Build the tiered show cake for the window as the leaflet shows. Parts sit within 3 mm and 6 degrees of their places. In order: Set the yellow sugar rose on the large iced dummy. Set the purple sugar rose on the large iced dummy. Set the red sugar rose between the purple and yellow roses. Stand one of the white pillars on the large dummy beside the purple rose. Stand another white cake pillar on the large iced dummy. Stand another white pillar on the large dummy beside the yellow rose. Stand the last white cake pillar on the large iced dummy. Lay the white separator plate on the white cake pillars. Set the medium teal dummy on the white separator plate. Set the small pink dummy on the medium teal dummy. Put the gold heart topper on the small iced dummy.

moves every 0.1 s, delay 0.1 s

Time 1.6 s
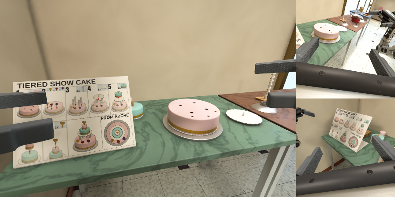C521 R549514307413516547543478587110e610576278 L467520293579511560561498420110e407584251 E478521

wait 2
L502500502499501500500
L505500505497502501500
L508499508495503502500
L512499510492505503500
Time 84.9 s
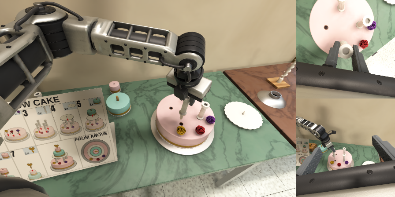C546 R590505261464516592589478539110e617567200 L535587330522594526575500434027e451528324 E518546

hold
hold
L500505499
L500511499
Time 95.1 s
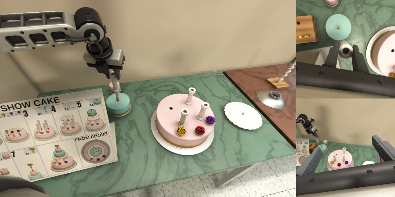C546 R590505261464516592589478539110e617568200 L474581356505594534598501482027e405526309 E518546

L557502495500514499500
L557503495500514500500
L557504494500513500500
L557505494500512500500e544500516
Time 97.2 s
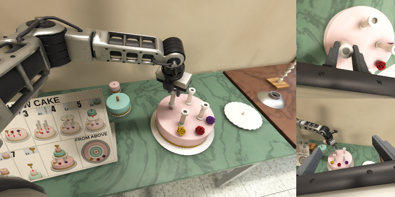C546 R590505261464516592589478539110e617568200 L527599351519594528583500444027e446535324 E518546

L500514500
L500509500
hold
L499501500
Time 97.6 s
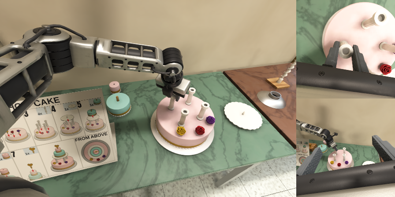C546 R590505261464516592589478539110e617568200 L527604351519594529583500444027e447538323 E518546

hold
hold
L500501500500500501514
hold
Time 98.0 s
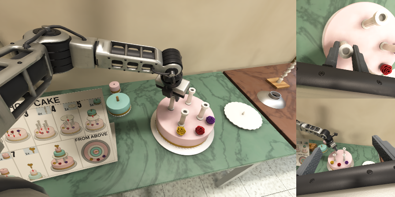C546 R590505261464516592589478539110e617568200 L527604351519594529583500444031e447538323 E518546

hold
hold
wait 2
L500495500
L500489500
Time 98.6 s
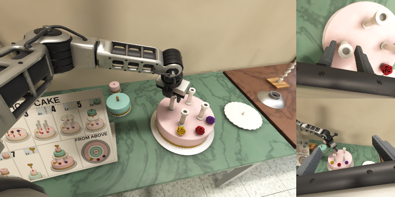C546 R590505261464516592589478539110e617568200 L527604351518594528583501444041e447537323 E518546

L500482500
L499477501
L493477507499498500500
L485482515499497500500
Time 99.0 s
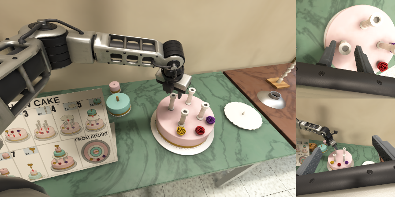C546 R590505261464516592589478539110e617568200 L526596351518594529583501444041e445533324 E518546

L472489524499496500500
L462495530499494500500
L455500530499493500500e471496496
L453503526499493500500
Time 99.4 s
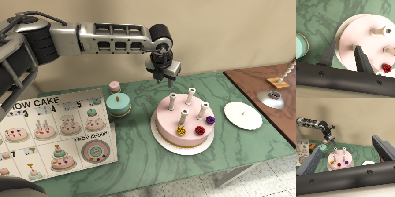C546 R590505261464516592589478539110e617568200 L513591362516595528587500451041e434531322 E518546

L450505520499492501500
L447507513499492501500
L446508506499492501500
L446508500499492500500
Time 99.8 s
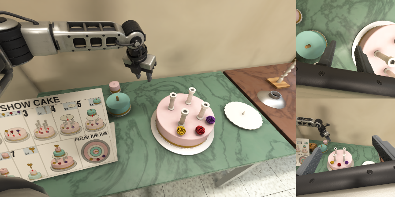C547 R590505261463516592589478539110e617567200 L490594369512595528592500461041e419532318 E518546

L446509495499491500500
L446509492499491501500
L447508489499492501500
L447508487499493501500e467497474
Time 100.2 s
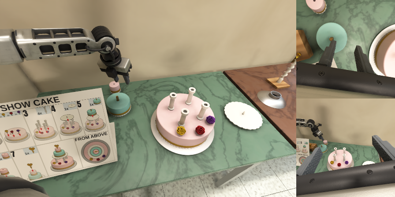C546 R590505261463516592589478539110e617567200 L467597367508595529596500474041e403533308 E518546

L447508487499493501500
L448507489499493500500
L451508491499493500500
L456505495499494500500
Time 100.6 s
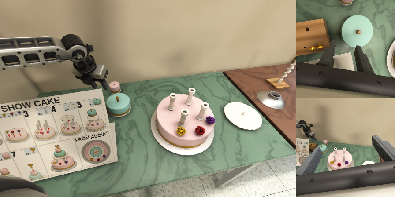C546 R590506261464516592589478539110e617568200 L443601362505596528599500484041e390533295 E518546

L468503498499496501500
L480502501
L491501501
hold
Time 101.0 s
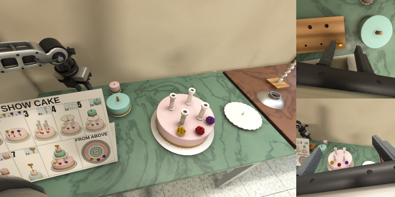C546 R590505261464516592589478539110e617568200 L431603361503596527599500489041e387532290 E518546

hold
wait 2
R501500501500500501500
R502499503500500502500
R504499505499499504500
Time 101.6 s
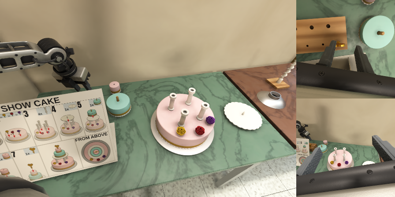C546 R590505261463515592589479539110e617568200 L431603361503596527599500489041e387532291 E518546

R506499507499499505500e501501505
R507499509499499507500e501503508
R509499512499499509500e500503508
R510500514498499510500e500503508
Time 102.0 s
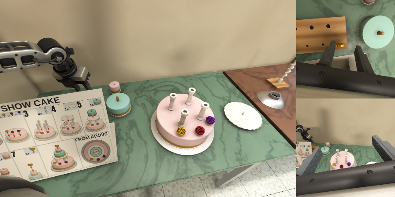C547 R593505265461513591590488541110e617568202 L431602361503596527599500489041e387532291 E518546

R512501517497499511500e500503509
R513502520497499512500e500503510
R513504523496499513500e499504511
R513506527496499514500e499504513
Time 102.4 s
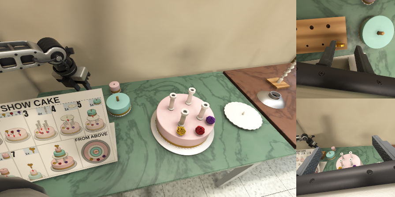C546 R598505273457510590590505543110e617570207 L431602361503596527599500489041e387532291 E518546

R513508531495499515500e499503514
R513511534493499515500e499503515
R512515537492499515500e499502516
R509519541491499515500e499503517
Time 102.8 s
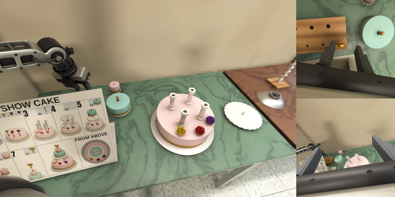C546 R604510287453508588585529543110e616571213 L431602361503596527599500489041e387533291 E518546

R506523544490499514500e499502518
R504527546489500514500e498501519
R501531548487500513500e498501519
R497536549486500512500e498500520
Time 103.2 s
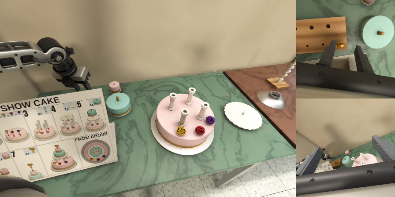C546 R606520307449512585575554538110e616572222 L431602361503596527599500489041e387532291 E518546

R493540549485501510500
R489544548484501508500
R486548546484501506500
R484552543484502504500e497497519
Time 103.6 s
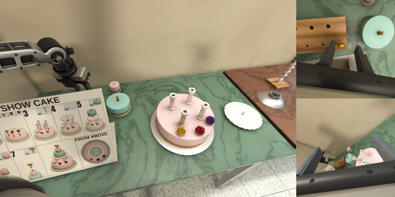C546 R602538328447524581567571523110e614571232 L431602361503596527599501489041e387532291 E518546

R483555539483503503500e498495517
R483556535483503500500e497495519
R482558531483503498500e496494520
R484559526484503496500e496493519
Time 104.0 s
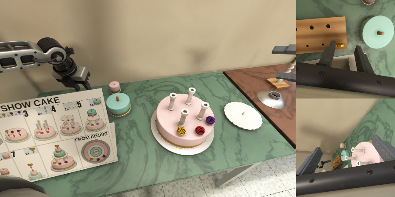C546 R594563345448542574565576502110e613569240 L431602361502596527599501489041e387532291 E518546

R487558521485503494500e496493518
R491557517485503492500e496492518 L500500500
R495555513486504490500e496492517
R500552509488504489500e496492516
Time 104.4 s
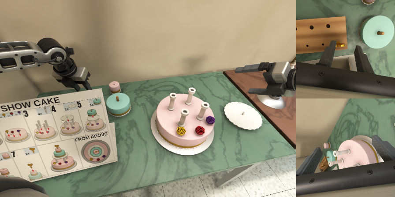C546 R589588354457563564572567482110e611566248 L431602361503596527599501489041e387532291 E518546

R505548505489504488500e496491515
R509543503490503487500e496490514
R514539501491503486500e497490512
R517534500492503486500e497490512
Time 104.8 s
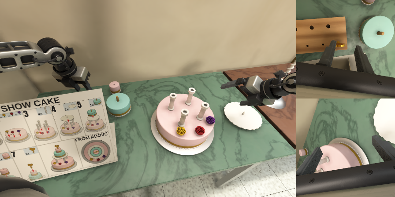C546 R592609356473579555581549468110e609562255 L431602361503596527599500489041e387533291 E518546

R520529499494503486500e497491511
R523524498495503486500e497492510
R524520498496502487500e497492509
R524515499496502487500e497492509
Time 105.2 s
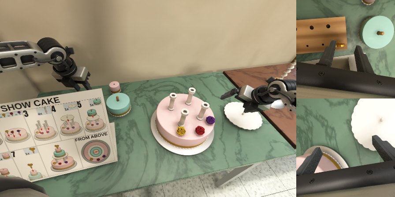C546 R601621355493588548588528461110e608558259 L431602361503596527599500489041e387532291 E518546

R524511499497502488500e497493508
R523508498498502489500e498494506
R521505498498501491500e498495505
R518504499499501492500e499495505
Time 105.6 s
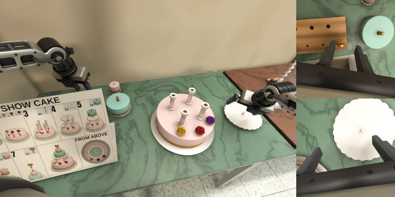C546 R612626355510589544590510458110e606555262 L431602361503596527599500489041e387533291 E518546

R515502500499501493500e499495504
R512501500499501494500e498497503
R509500500500500496500e500496502
R505500499500500498500e501497501
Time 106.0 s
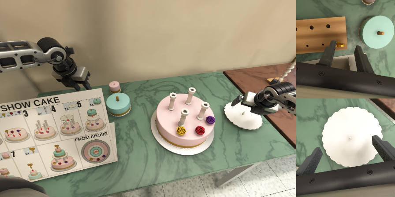C546 R618626355519588543590501457110e606553263 L431602361503596527599500489041e387532290 E518546

hold
R500500500
hold
hold
R502503503501500500460
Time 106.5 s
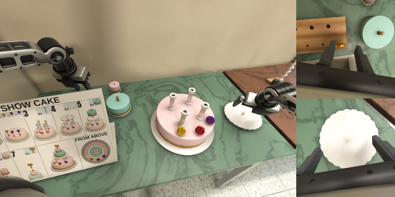C546 R619626355520588543590500457110e606553263 L431602361503596527599500489041e387532291 E518546

R504506505502501499460
R506512508503501498460
R506517509505501497460
R504521506504501498475
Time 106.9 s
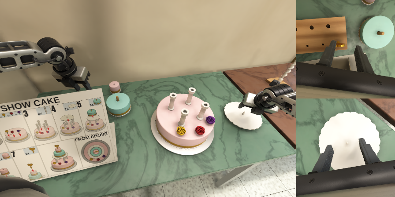C546 R621630357522586545590500456037e602556266 L431602361503596527599500489041e387532291 E518546

R502521502
R500517500
R500512500
R500506500
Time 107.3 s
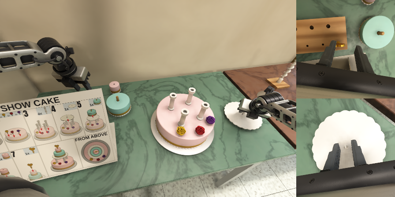C546 R621638358524585547589500455025e597561268 L431602361503596527599500489041e387532290 E518546

R500502500
hold
hold
R499500500500500500475
hold
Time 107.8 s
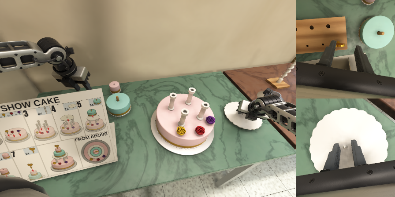C546 R621639358524585548589500455025e596561268 L431602361503596527599500489041e387532291 E518546

hold
hold
hold
R501500500
hold
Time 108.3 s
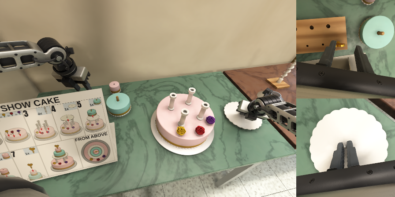C546 R621639358524585548589500455008e596561268 L431602361503596527599500489041e387532291 E518546

hold
hold
R500490500
R498479500499500501500
R493467497497498504500
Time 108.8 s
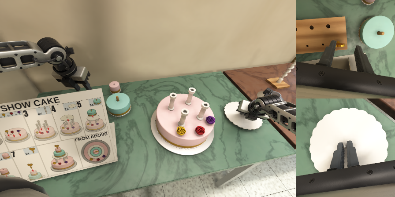C547 R621636358524585547589500455008e599559267 L431602361503596527599500489041e387532290 E518546

R484460493494496508500
R476456490491495511500
R469457487489494512500
R465458485489494513500
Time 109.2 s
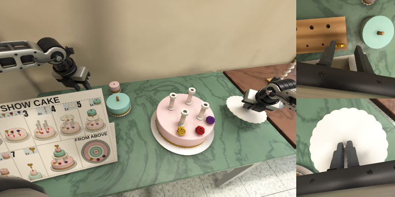C546 R613619355510591539591507460008e608549263 L431602361503596527599500489041e387532291 E518546

R464459484489494514500
R464459484489493514500
R464459484489493513500
R466461485490494511500
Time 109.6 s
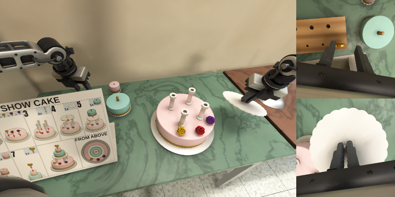C546 R598602348489596524592519467008e610542263 L431602361503596527599500489041e387532290 E518546

R470465487492495510500
R479475491494497507500
R488484495496498504500
R494493498
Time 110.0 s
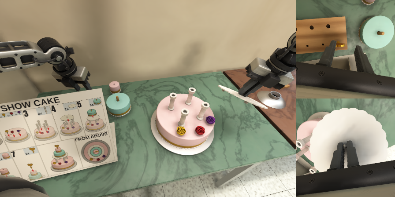C546 R587589343476596513592526470008e610538265 L431602361503596527599500489041e387532291 E518546

R498498499500500501500
hold
hold
R496496501501500499500
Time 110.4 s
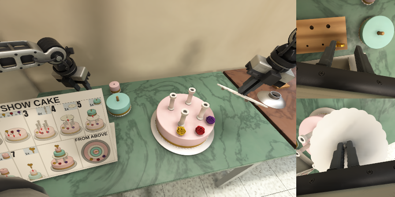C546 R586588342475596512591527470008e610538264 L431602361503596527599500489041e387532291 E518546

R491491501502500498500
R482486501505501496500
R473483501507501493500
R463484500509501491500
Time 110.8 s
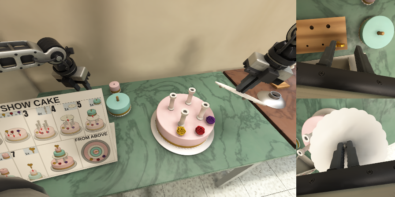C547 R581583343480596517592524471008e610536264 L431602361503596527599500489041e387532290 E518546

R456487501510501490500
R454493501511501489500
R454499502512501488500
R454506502512501488500
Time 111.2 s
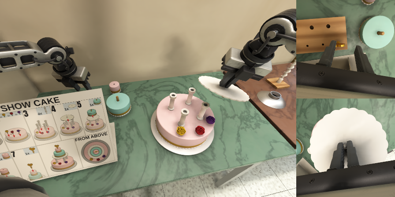C546 R562579343496594533595513472008e606533269 L431602361503596527599500489041e387532291 E518546

R456512501511501489500
R462516501510501491500
R470519501508501493500
R482517500505501495500
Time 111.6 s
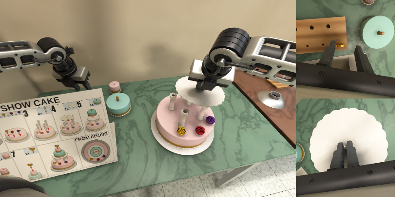C546 R544585344511587547596503472008e596535277 L431602361503596527599500489041e387532291 E518546

R493512500503501497500
R499506500
hold
hold
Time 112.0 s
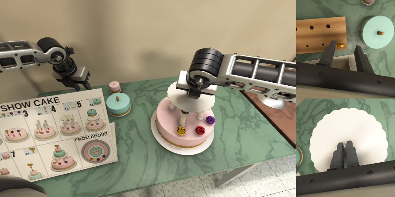C546 R541589344515585551596500471008e593537278 L431602361503596527599500489041e387532290 E518546

R500505499
R500511499
R500513499
R500512500
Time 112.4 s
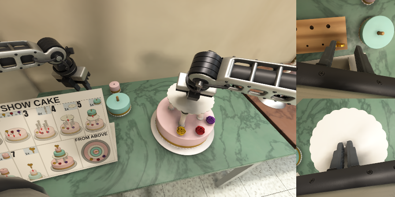C546 R541592344515585550596500471008e593539278 L431602361503596527599500489041e387532290 E518546

R500510500
R500507500
R500503500
hold
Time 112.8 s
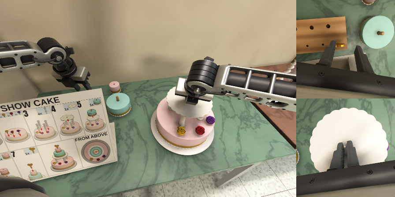C546 R541596344515585551596500471008e593541278 L431602361503596527599500489041e387532290 E518546

R500501499500500500500
hold
R500500500
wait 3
R500500500500500500517
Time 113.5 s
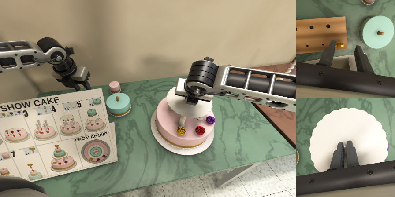C546 R541596344515585551596500471008e593541278 L431602361503596527599500489041e387532291 E518546

hold
hold
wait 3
R500497500
R500493500
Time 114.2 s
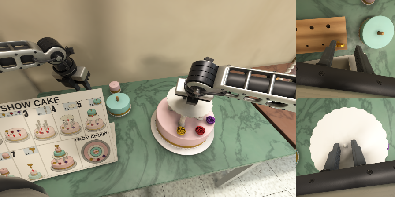C546 R541596344515585551596500471025e593540278 L431602361503596527599500489041e387532291 E518546

R500484500
R501477499499499500500
R503474492496495500500
R507474484493490501500
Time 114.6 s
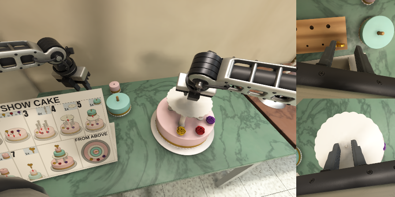C546 R541588343514585550596500473025e595536277 L431602361503596527599500489041e387532290 E518546

R511479474491487502500
R514486468490486502500
R515490467490487501500
R514491469491488501500
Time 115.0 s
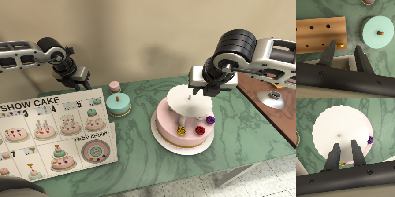C546 R546580331504592540600500492025e606531269 L431602361503596527599500489041e387532291 E518546

R511493477493491501500
R507495485495495500500
R503497493
R501499498499499500500
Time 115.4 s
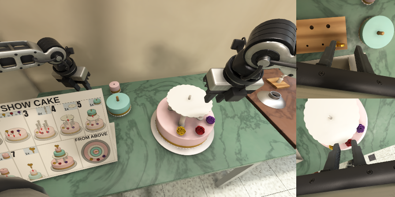C546 R550577322499595532600500503025e610530264 L431602361503596527599500489041e387532291 E518546

hold
hold
hold
B500500498
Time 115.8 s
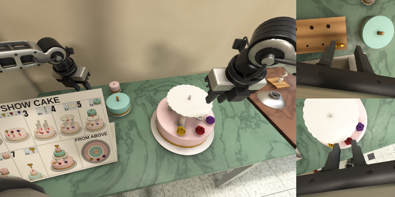C546 R550577322499595531600500504025e610530264 L431602361503596527599500489041e387532290 E518546

B500500493
B500500489
B500500487
B500500486
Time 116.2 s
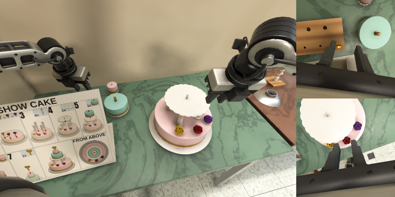C546 R550577322499595531600500504025e610530264 L431602361503596527599500489041e387532290 E518546

B500500487
B500500489
B500500493
hold
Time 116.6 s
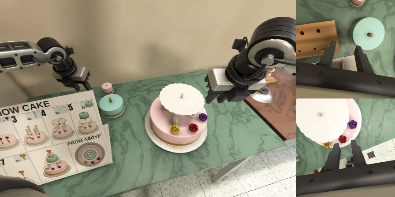C546 R550577322499595531600500504025e610530264 L431602361503596527599500489041e387532291 E518546

hold
hold
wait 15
L502501500
L508505501499502499500
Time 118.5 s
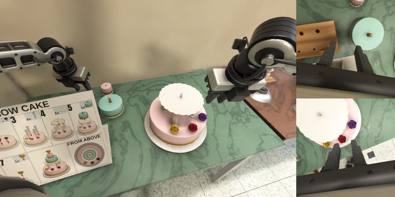C546 R550577322499595531600500504025e610530264 L431602361503596527599500489041e387532291 E518546

L517511502499505498500e507499511
L525516504498507497500e512497517
L529519505498509498500e517496522
L531520505499510499500e520494524
